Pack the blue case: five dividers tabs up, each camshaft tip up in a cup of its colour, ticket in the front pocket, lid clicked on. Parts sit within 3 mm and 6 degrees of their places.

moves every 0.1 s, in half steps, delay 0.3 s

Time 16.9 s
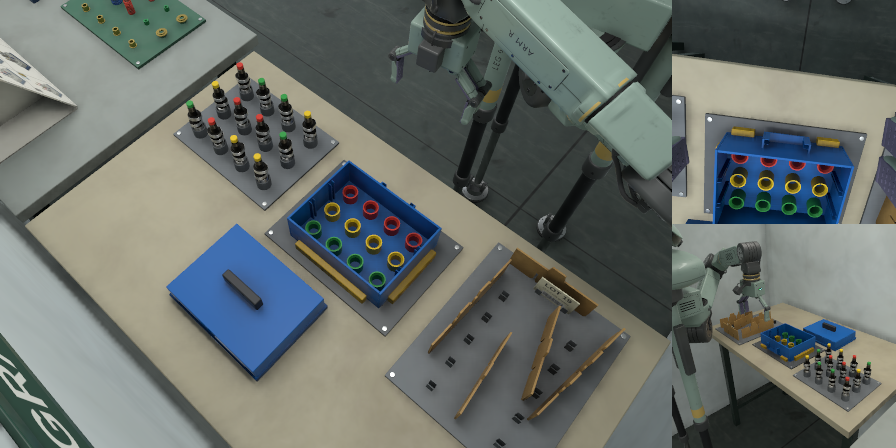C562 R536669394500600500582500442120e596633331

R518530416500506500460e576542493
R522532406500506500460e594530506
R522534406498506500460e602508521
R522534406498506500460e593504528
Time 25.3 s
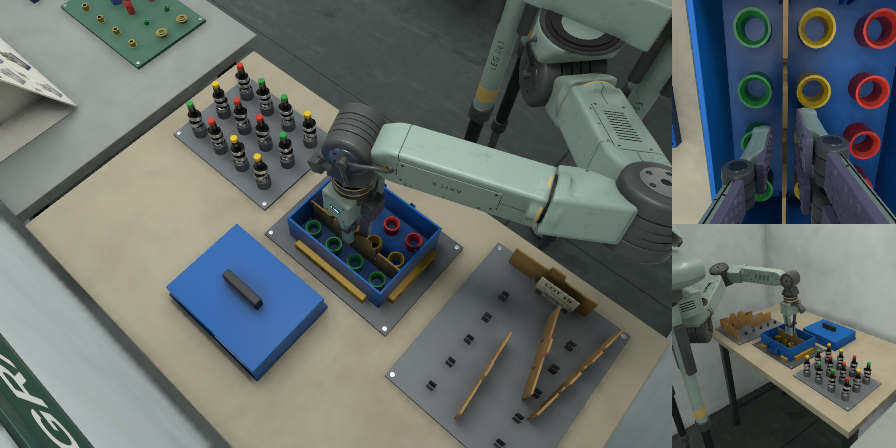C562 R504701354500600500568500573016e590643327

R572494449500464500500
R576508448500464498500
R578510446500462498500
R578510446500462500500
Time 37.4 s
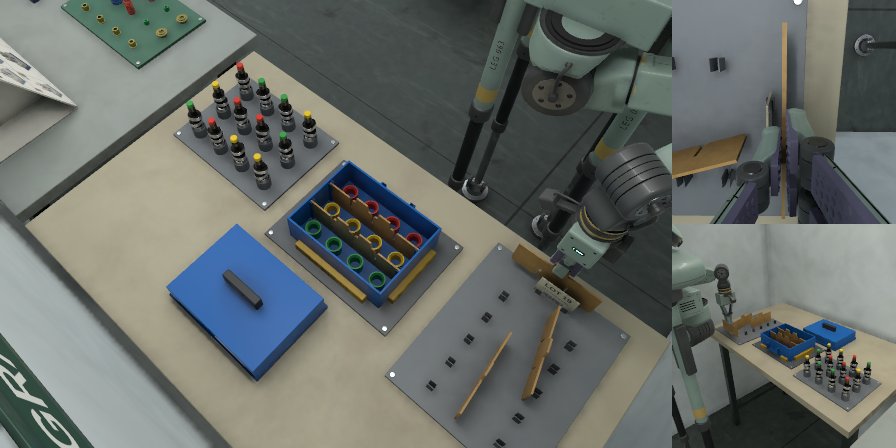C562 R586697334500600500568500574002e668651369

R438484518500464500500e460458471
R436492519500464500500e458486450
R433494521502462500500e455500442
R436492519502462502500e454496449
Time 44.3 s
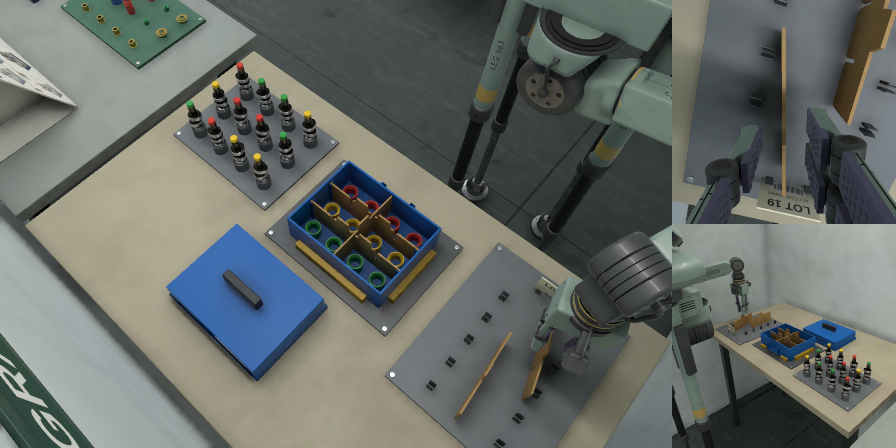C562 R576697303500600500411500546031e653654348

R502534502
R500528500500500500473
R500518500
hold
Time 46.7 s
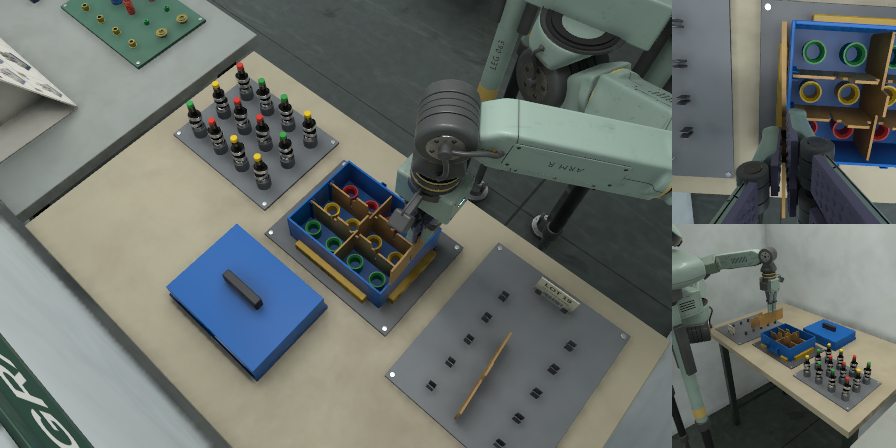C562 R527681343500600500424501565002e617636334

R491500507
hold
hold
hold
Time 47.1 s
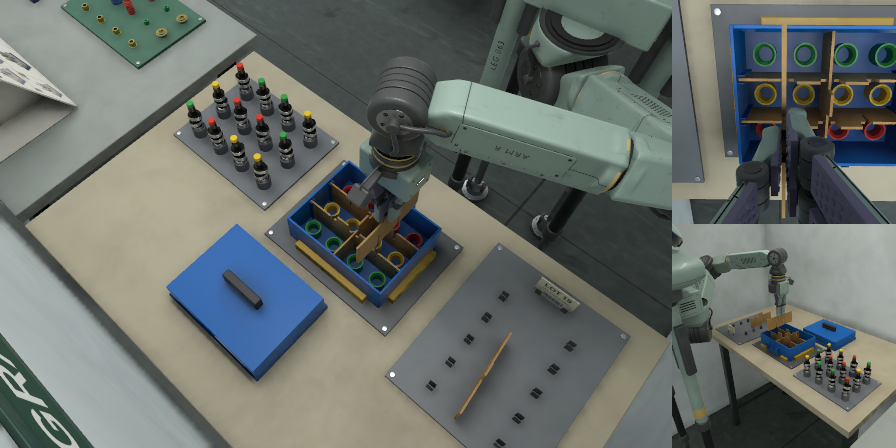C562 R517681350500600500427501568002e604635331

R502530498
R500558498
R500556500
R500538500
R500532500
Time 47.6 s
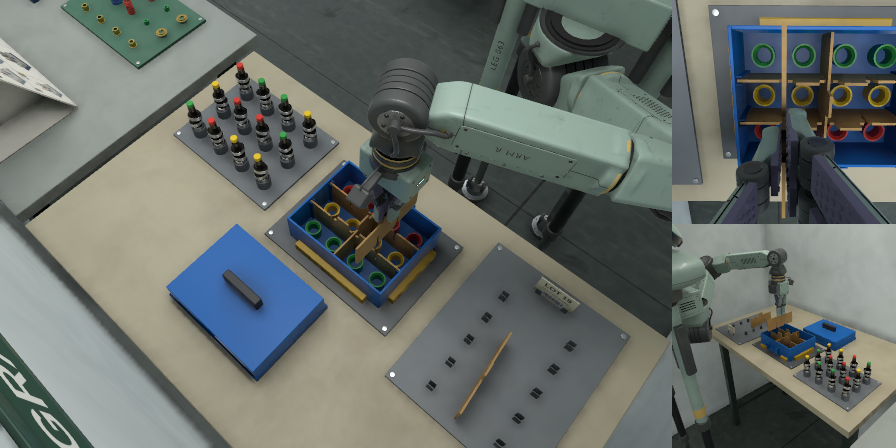C562 R517683350500600500427500568002e604636331

R500538500
R500546500
R500548500
R500538500
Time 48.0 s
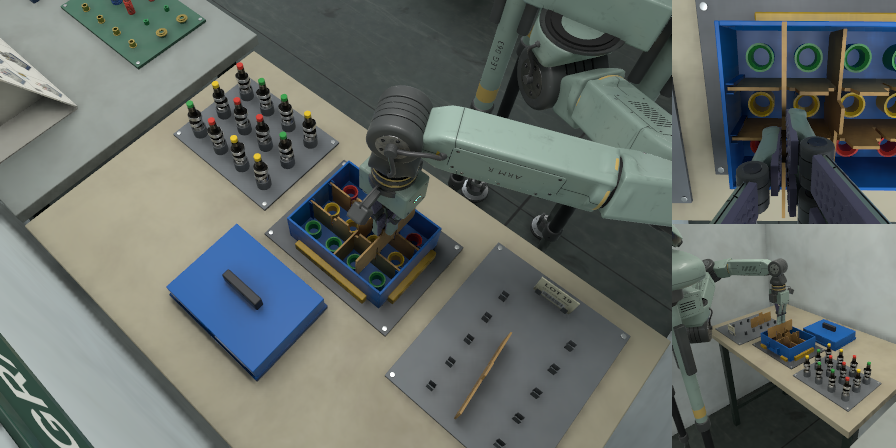C562 R517693350500600500427500568002e605640329

R500526500
R502512500
hold
hold
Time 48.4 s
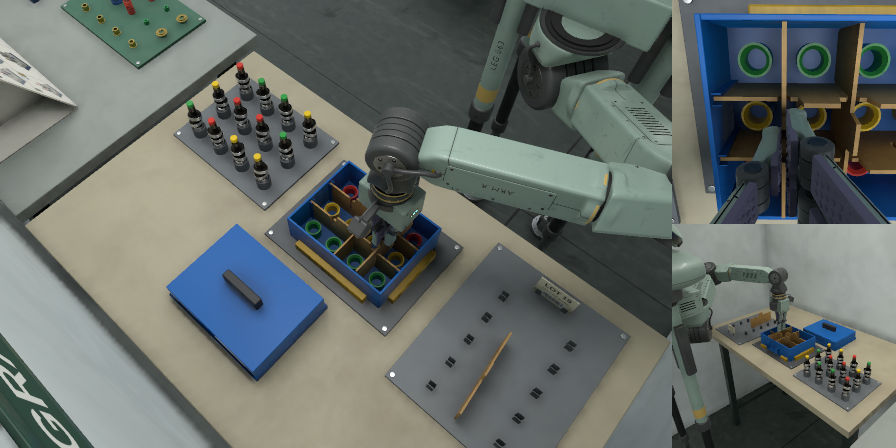C562 R517702350500600500427500568002e605643328

hold
R500500500500500500510
R500500500500500500507
hold
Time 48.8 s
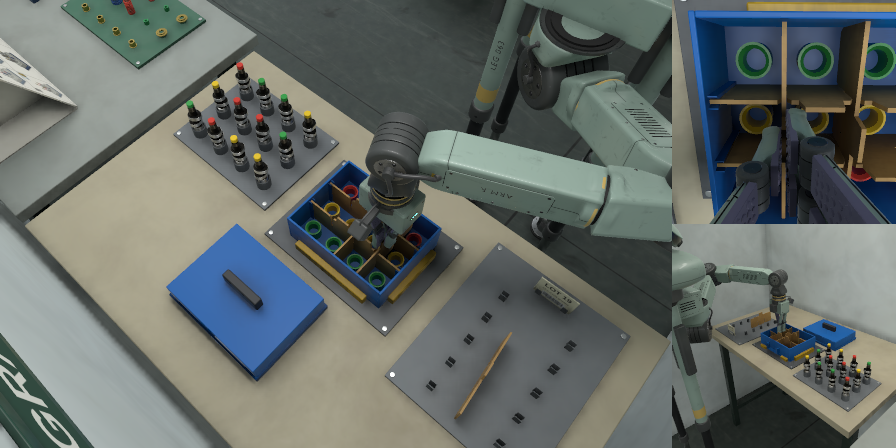C562 R517703350500600500427500568002e605644327

hold
R500488500
R500466500
R503440496500500500518
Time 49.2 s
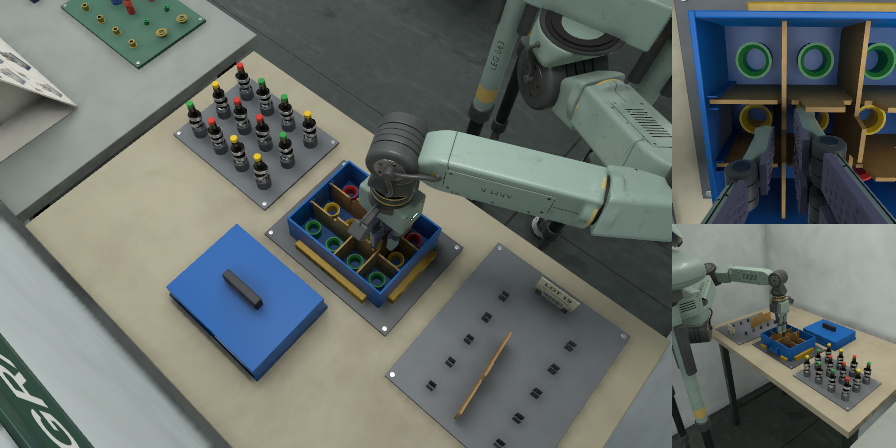C562 R517704350500600500426500568013e605644327

R506418489
R520430467
R541470438500498500500e546510506
R555506418500496500500
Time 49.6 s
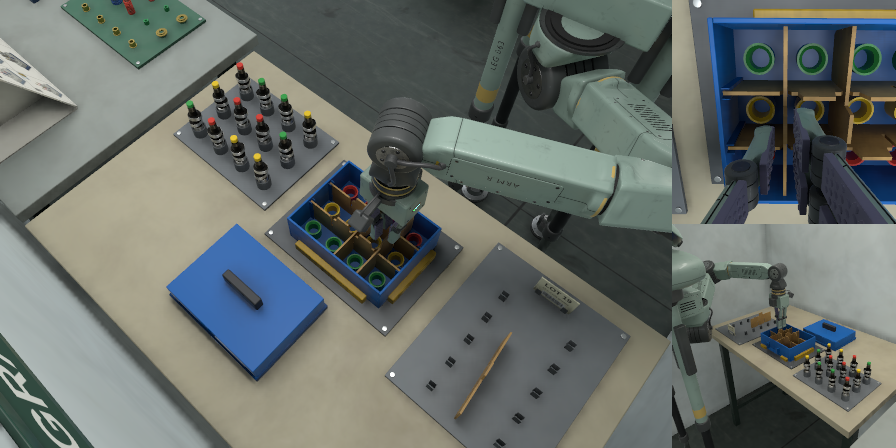C562 R518694349500600500427500568013e605641329

R558520410500494500500
R560520409
R560520409500496498500
R558518410500496498500
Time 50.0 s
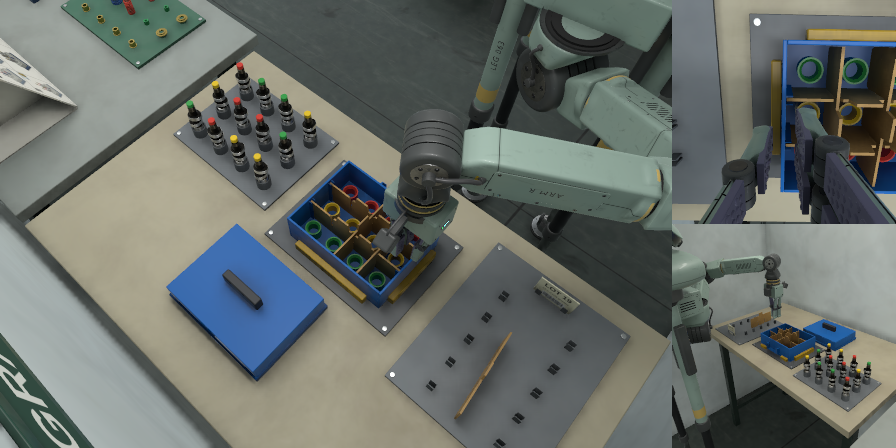C562 R526689336499600500425500566019e614642330

R558518412498496500500
R558518412498496500500
R560520411498496500500
R552518420498496500500
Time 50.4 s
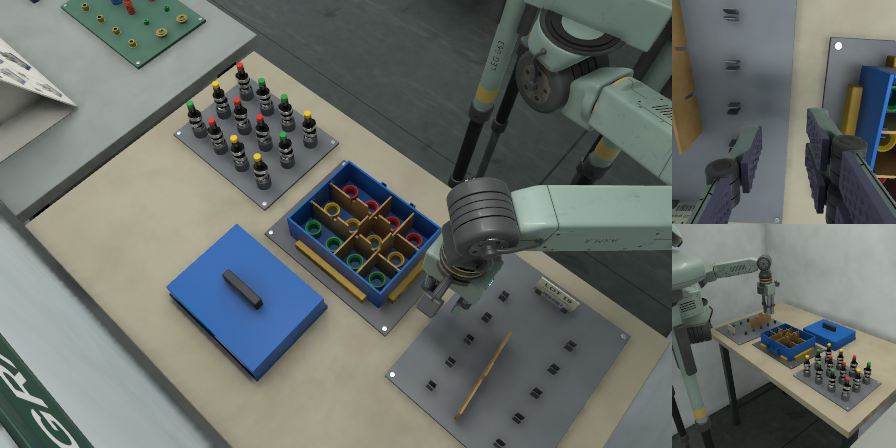C562 R539693316500600501423499564031e625647332

R541514436
R525508462500498500500
R511502484
hold
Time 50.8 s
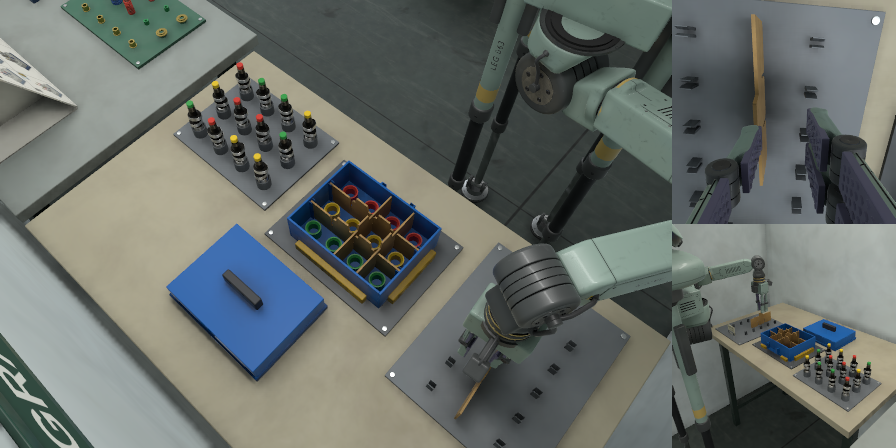C562 R551697299500600500421499562031e632652334

hold
hold
R498516502498500500487
R498530502
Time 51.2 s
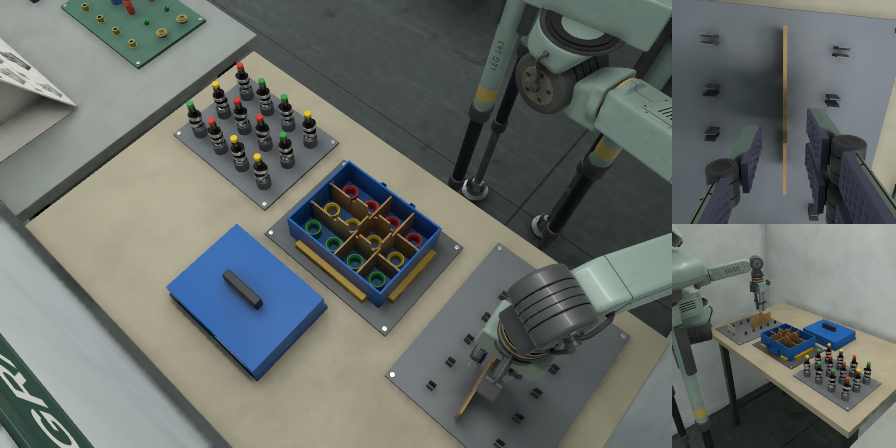C562 R553697295500600501421499561031e633653334

R500534502
R500528500500500500477
R500518500
R500508500
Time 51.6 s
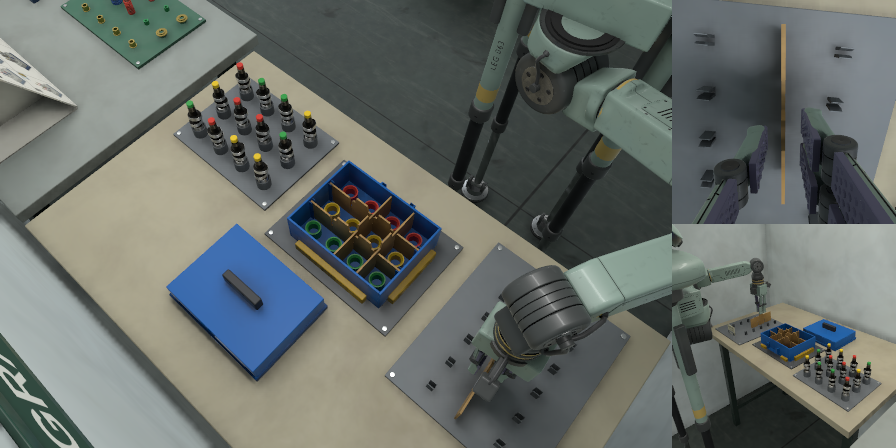C562 R553701295500600500421500561019e633654334

R500502500
hold
hold
R500484500
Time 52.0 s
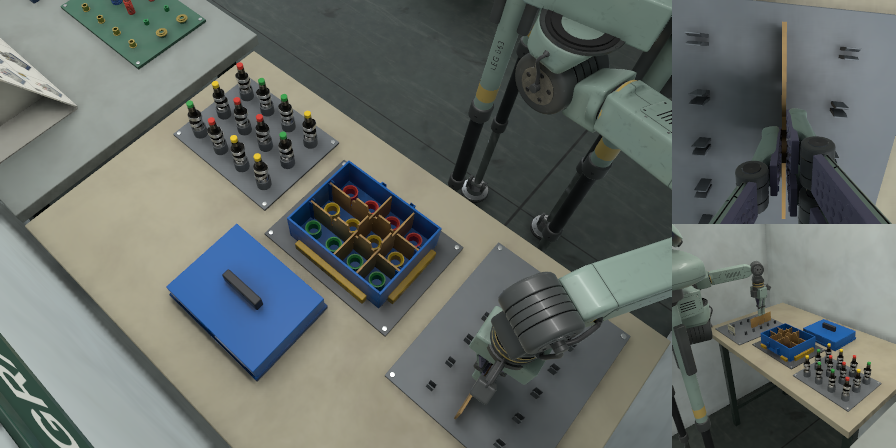C562 R553705295500600500421500561003e634656333

R500462500
R500430502
R495408507e483460503
R474418532
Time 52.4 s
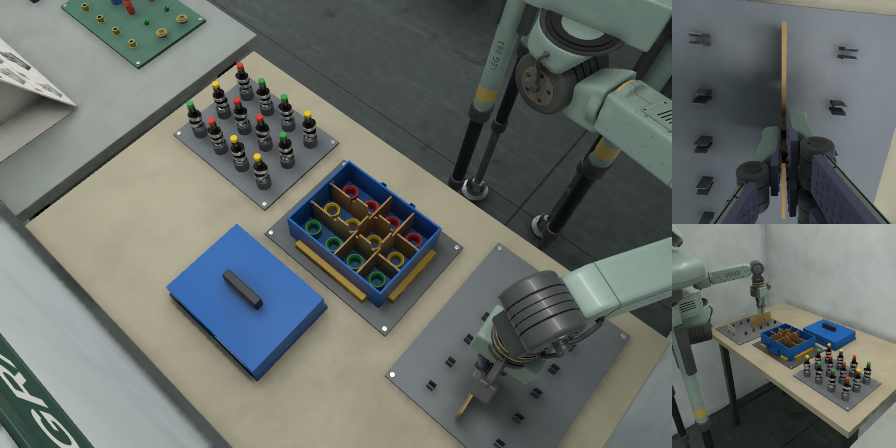C562 R553702295500600500421500561002e634655334

R453444561500502498500
R438466581
R432476590500504500500
R434482588
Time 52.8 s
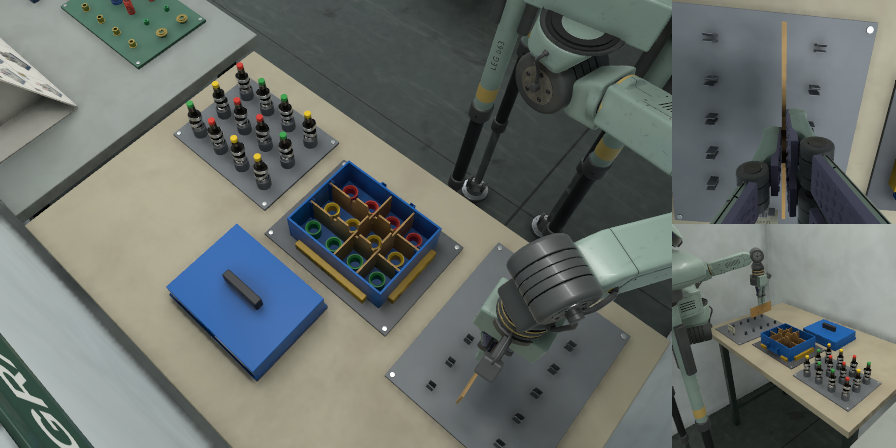C562 R549686300500600499421500561002e631648334

R432482592502502500500
R430486591502502500500
R430492591502504500500
R432496590502504500500
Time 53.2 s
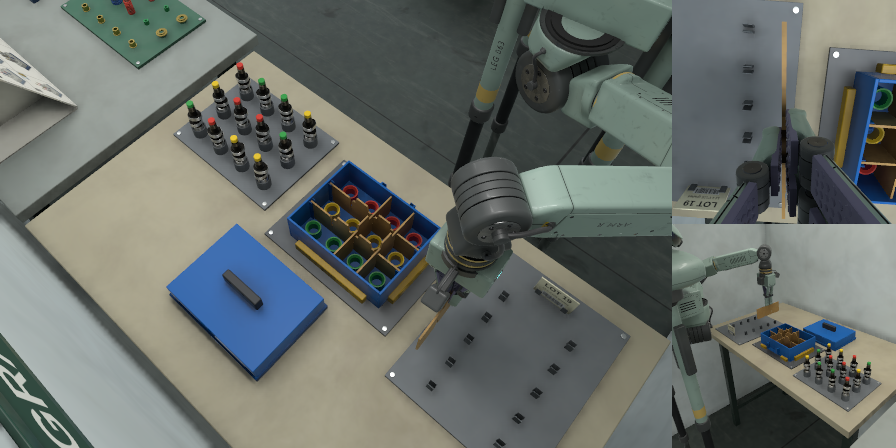C562 R536681318500600499423501563002e623641333

R432498590502504502500
R430500591e421500485
R430502589500502500500e412514481
R430506589502504500500e410506491
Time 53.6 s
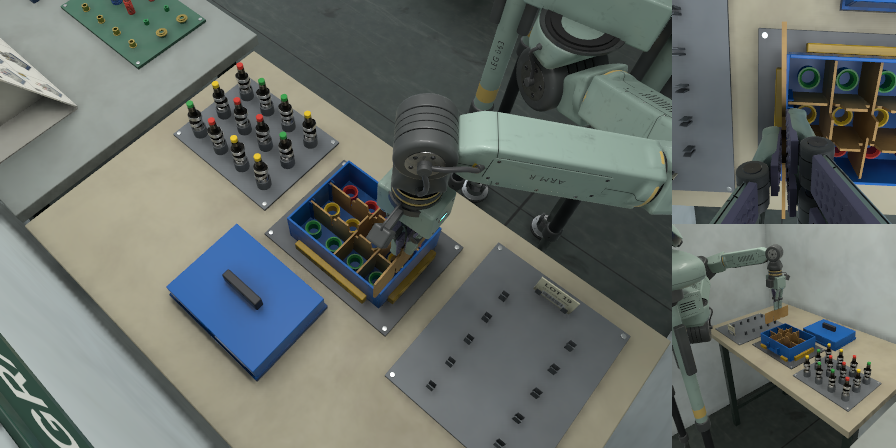C562 R521679338501600500424501565002e611636332

R435508586e409506497
R447506572500502502500e420520494
R461506552500502502500
R479504527
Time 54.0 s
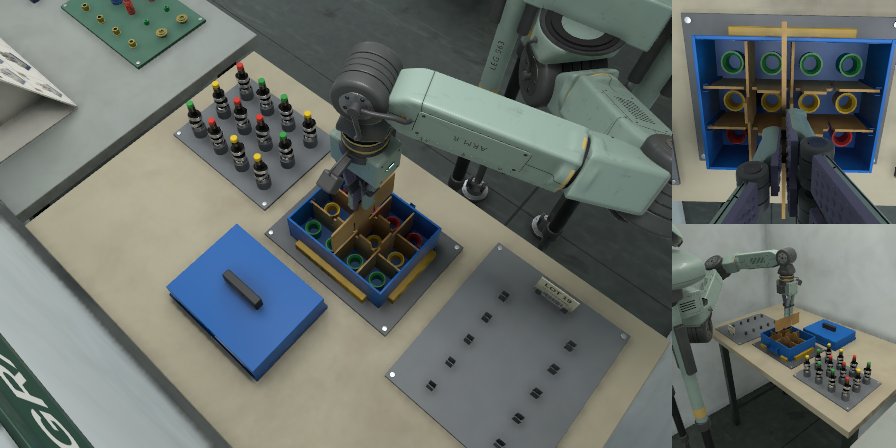C562 R506680357501600500426501567002e593635330

hold
R500500500
hold
R500506500
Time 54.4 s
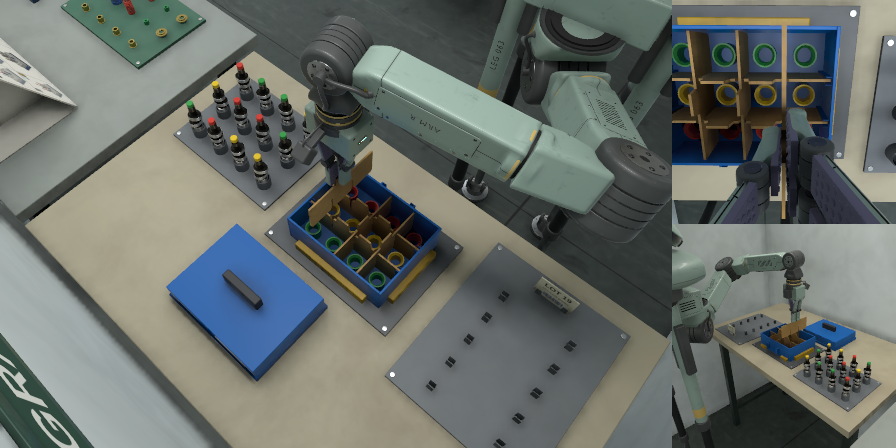C562 R499681367500600499427500568002e580637330

R500530500
R500554498
R500552498
R500538500
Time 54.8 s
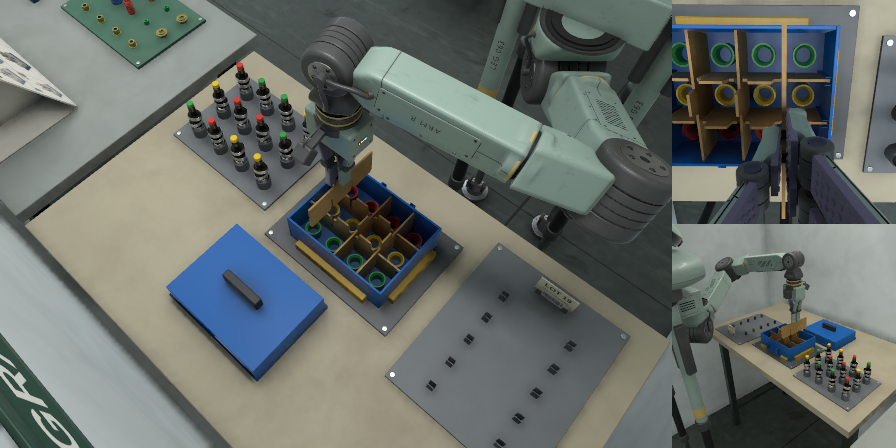C562 R499682367500600500427500568002e580637330

R500532502
R500538500
R500546500
R500546500
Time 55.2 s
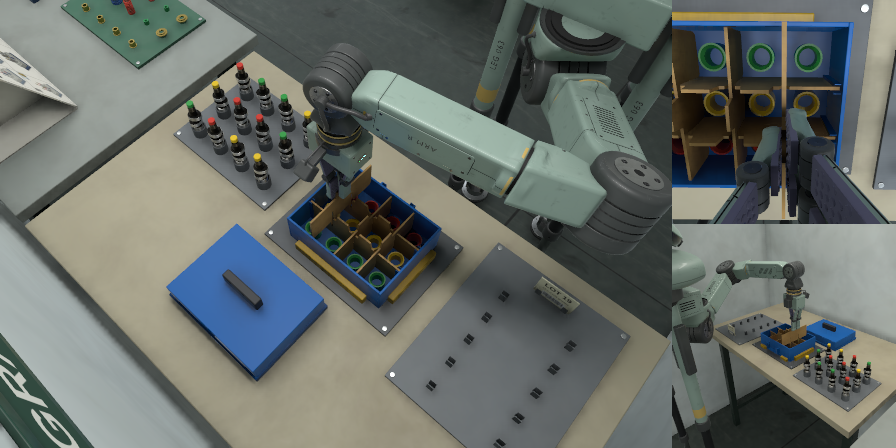C562 R499692367500600500426500568002e580641328

R500538500
R500526500
R500514500
hold
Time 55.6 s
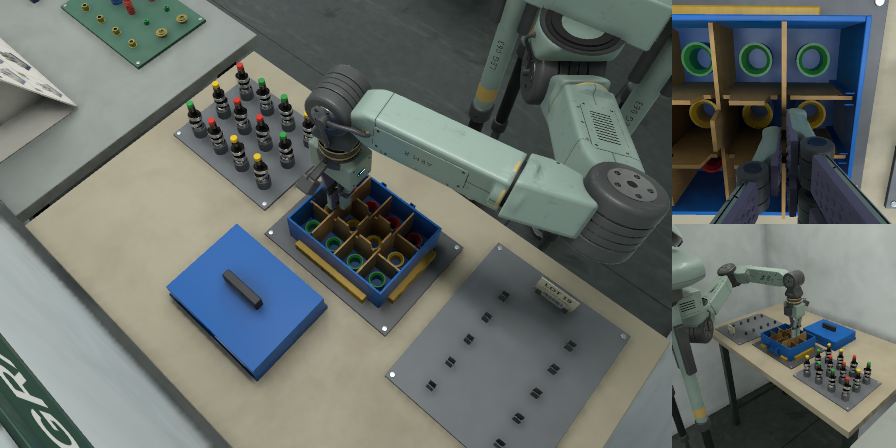C562 R499701367500600500427500568002e580645327

hold
R500502500500500500510
R500502500500500500507
R500500500
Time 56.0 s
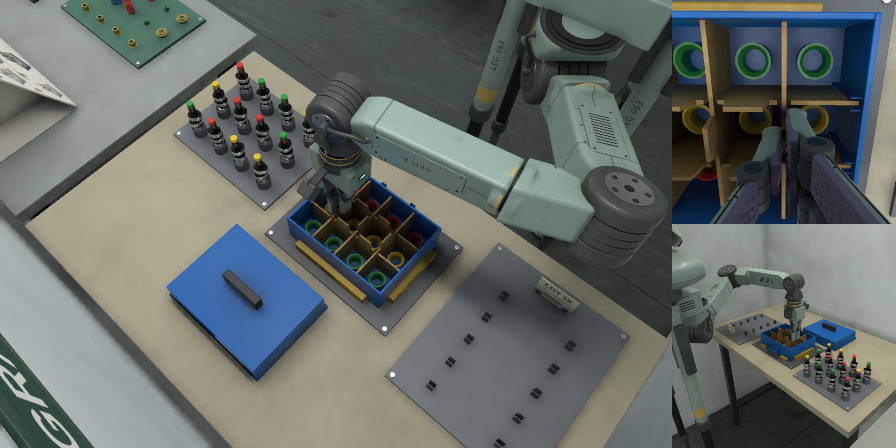C562 R499704367500600500427500568002e580646326

hold
R500486500
R500466500
R495440505500500500518e492480509
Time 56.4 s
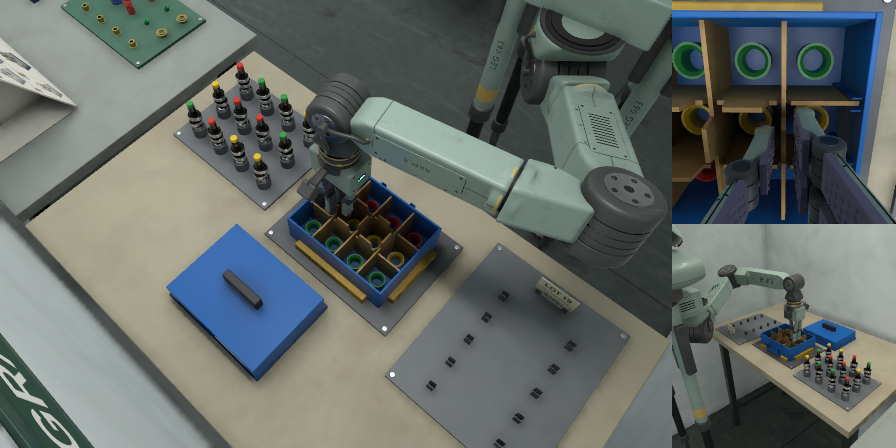C562 R499704367500600500427500568013e580647326

R487420518
R469426539
R450456565
R438486581
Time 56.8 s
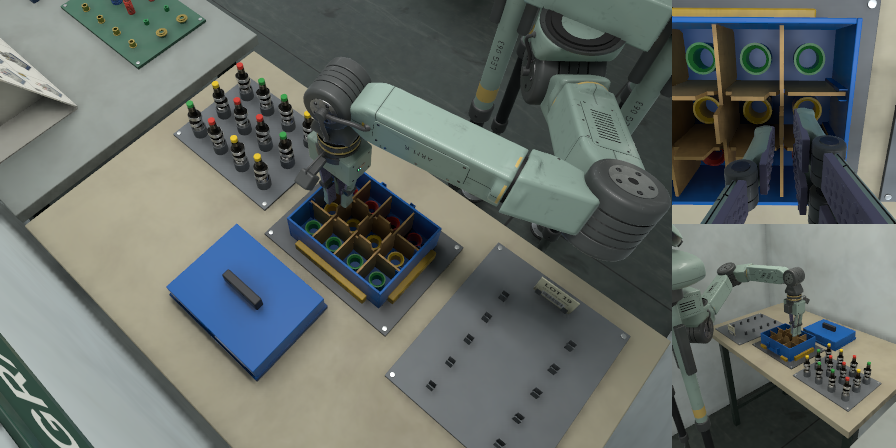C562 R498695368500600500427500568014e580644327

R433504586e397506531
R435514584e396530529
R435524584e403526536
R443526573
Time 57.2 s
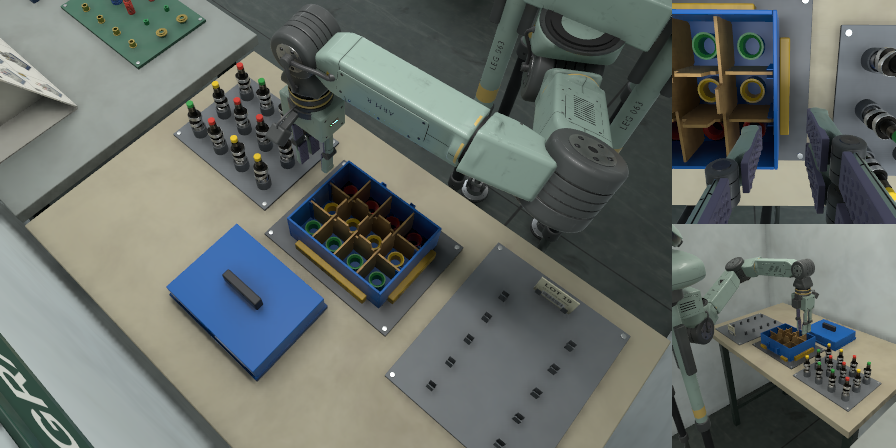C562 R488687382500600500427501568031e566637334

R456522557
R472514536
R487506516
hold
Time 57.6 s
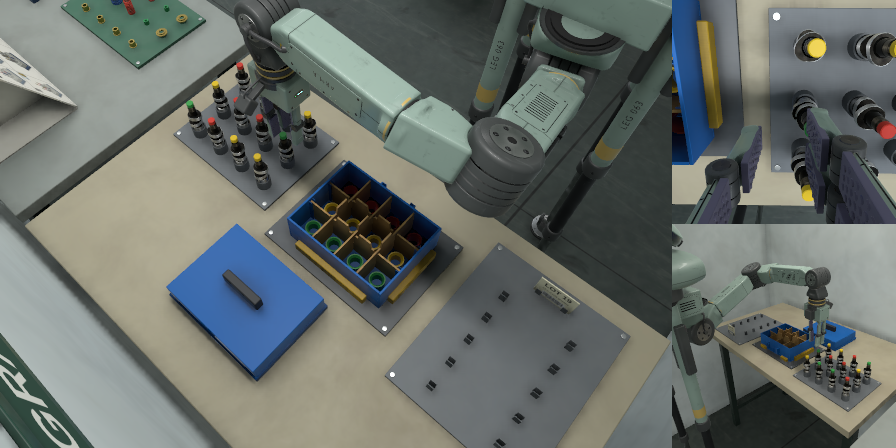C562 R475691398501600500427501568031e546641341

hold
hold
R500518500500500500495
R502532500
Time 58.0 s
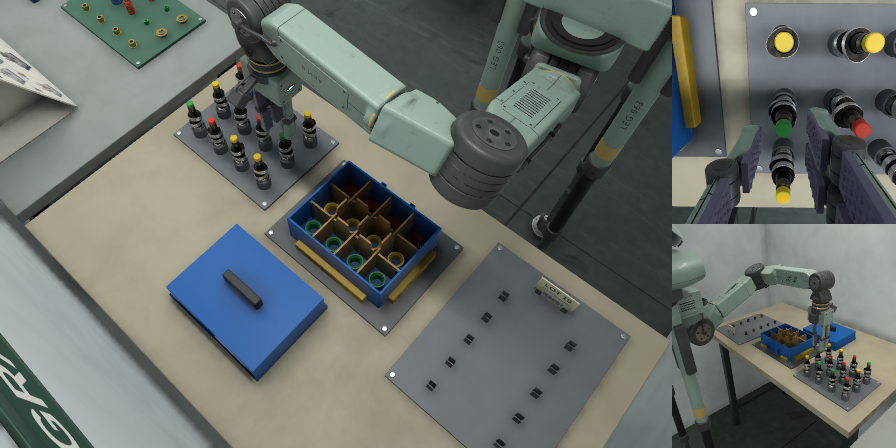C562 R472692402500600500426500568031e541642344

R500538500
R500532498500500500474
R500520500
hold
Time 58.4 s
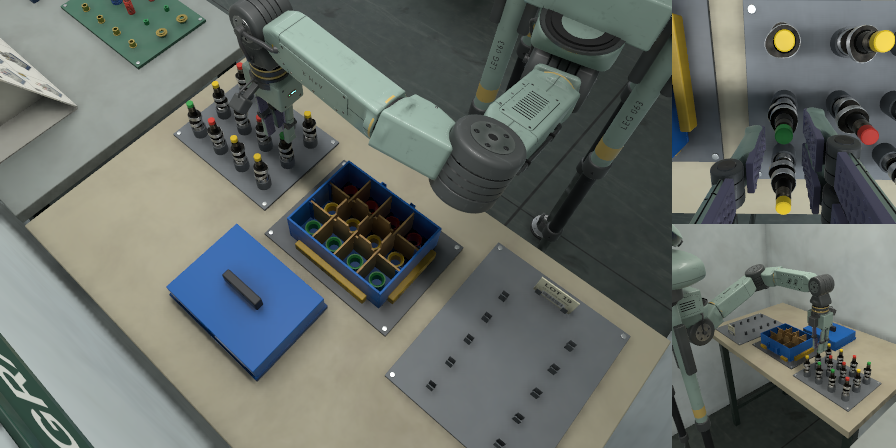C562 R473697402500600500427500568026e541643344

hold
R500500500
hold
hold
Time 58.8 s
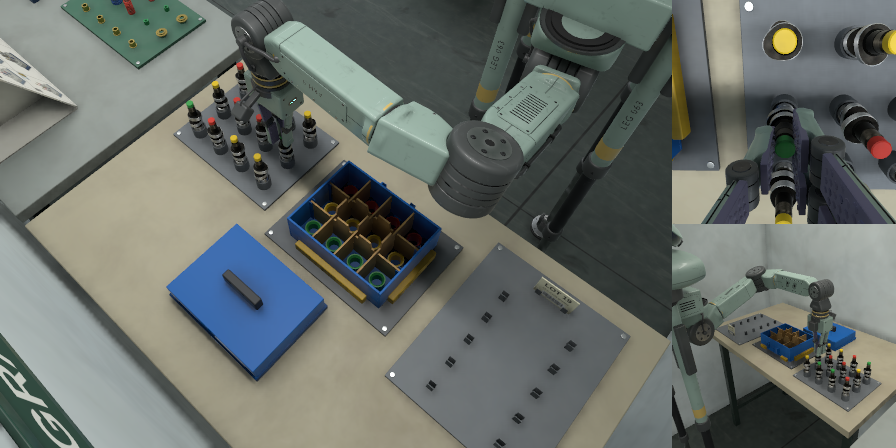C562 R473700402500600500427500568012e541645343

R500484500
R500462498
R503430494
R510408488
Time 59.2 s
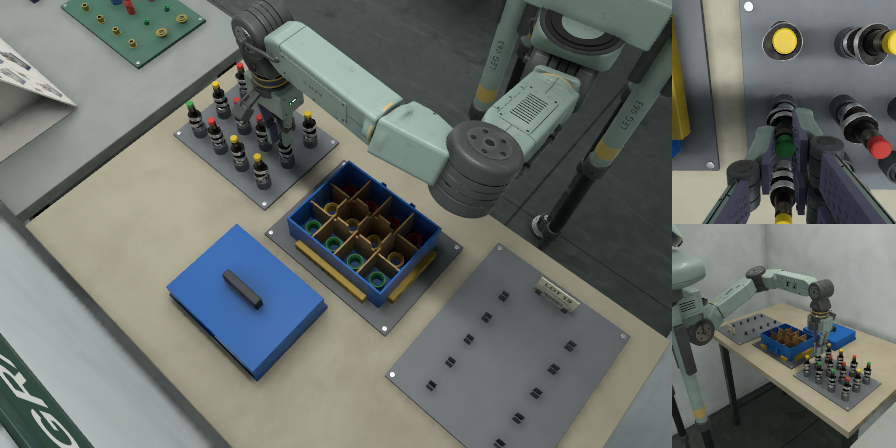C562 R473700402500600500427500568011e541645343

R524410464
R539426438
R553458416e570500459
R559482407
